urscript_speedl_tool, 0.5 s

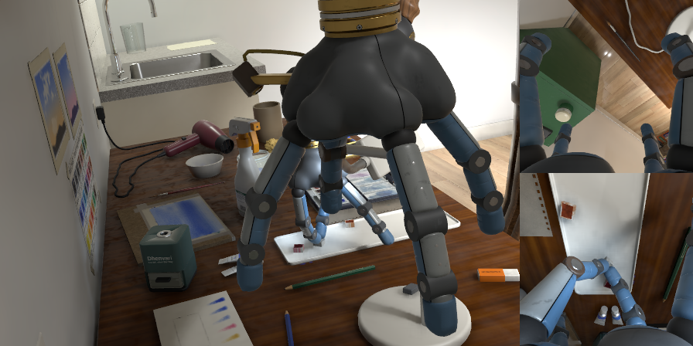R 49 497 1004, -1 100 0, -53 0 -85, 0, tips 0 -8 177, 139 0 163, 0 9 178, -136 0 166. L 69 237 448, 0 100 0, -23 0 97, 195, tips 0 110 179, 110 0 179, 0 -110 179, -110 0 179. Base. Camera 526, -4 34 94, 99 12 0

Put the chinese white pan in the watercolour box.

speedl(in_tool([0.018, -0.021, -0.052, 0.00, 0.00, 0.08]), a=5) # right
rq_move(255) # right
set_thumb([0.000, 0.009, -0.004]) # right
set_index([-0.021, 0.000, 0.013]) # right
set_middle([0.000, -0.012, -0.008]) # right
set_ring([0.009, 0.000, 0.008]) # right
speedl(in_tool([0.001, 0.000, 0.001, 0.00, 0.00, 0.00]), a=5) # left
rq_move(0) # left
set_thumb([0.000, 0.000, 0.000]) # left
set_index([0.000, 0.000, 0.000]) # left
set_middle([0.000, 0.000, 0.000]) # left
set_ring([0.000, 0.000, 0.000]) # left
set_base([0.000, 0.000, 0.000])
